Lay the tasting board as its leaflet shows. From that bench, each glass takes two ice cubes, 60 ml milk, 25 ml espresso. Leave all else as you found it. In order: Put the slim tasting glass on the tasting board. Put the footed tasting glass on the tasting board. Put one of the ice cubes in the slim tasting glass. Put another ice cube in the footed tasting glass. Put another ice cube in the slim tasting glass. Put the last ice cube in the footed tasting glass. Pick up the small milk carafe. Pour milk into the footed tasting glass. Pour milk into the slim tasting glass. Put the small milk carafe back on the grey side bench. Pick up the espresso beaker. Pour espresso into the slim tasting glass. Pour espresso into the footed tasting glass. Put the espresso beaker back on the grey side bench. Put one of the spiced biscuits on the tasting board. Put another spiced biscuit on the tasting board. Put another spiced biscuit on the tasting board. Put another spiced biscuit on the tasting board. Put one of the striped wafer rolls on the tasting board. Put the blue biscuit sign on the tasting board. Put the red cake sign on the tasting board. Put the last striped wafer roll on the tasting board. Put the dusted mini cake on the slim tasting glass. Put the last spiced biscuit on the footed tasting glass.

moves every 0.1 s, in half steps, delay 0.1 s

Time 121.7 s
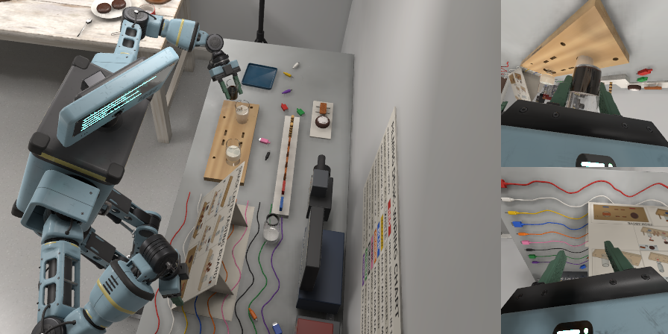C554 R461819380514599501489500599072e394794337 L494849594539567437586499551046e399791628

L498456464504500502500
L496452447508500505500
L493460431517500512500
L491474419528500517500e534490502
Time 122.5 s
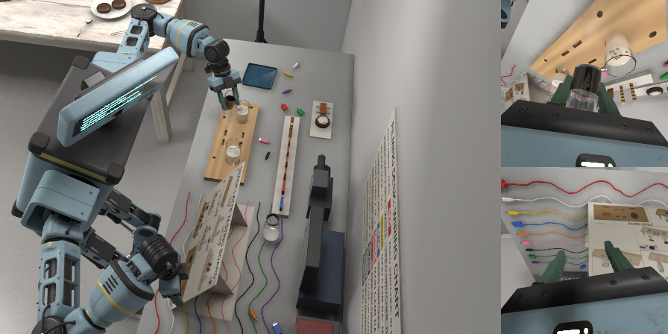C554 R461819380514599501489500599072e394794337 L490839567522590462586500551046e409787628

L488524424542498525500
L488524420538500522500e638498450
L490522423528500517500
L493518431517498512500
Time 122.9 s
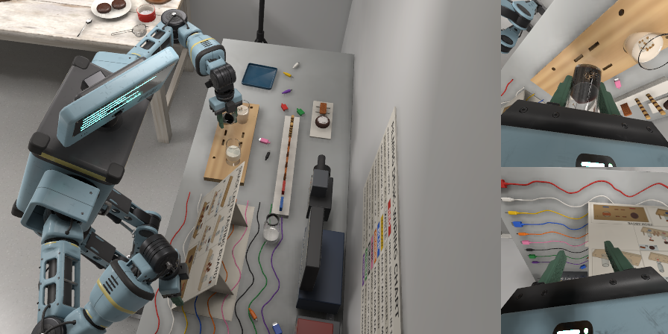C554 R461819380514599501489500599072e394794337 L488844550506599491586499551046e437787620

L493512449509498509500
L496504465
L498500482
L499500494500500500500
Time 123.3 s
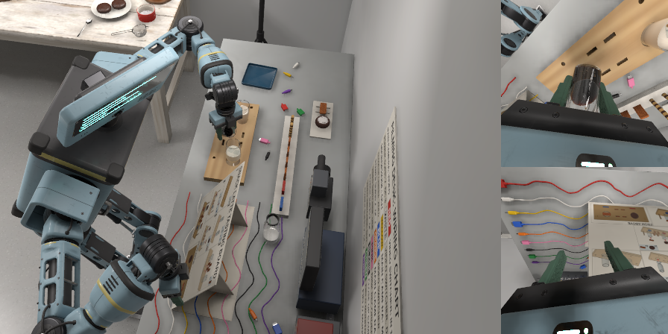C554 R461819380514599501489500599072e394794337 L487846540501600498586500552046e452787611

hold
hold
L500498502
hold
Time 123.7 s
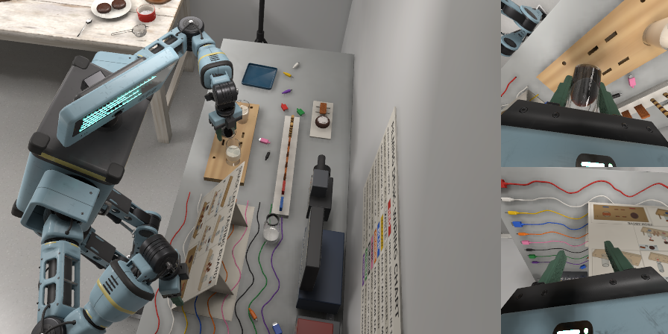C554 R461819380514599501489500599072e394794337 L487847540501600498586500552046e453787610

hold
hold
hold
hold
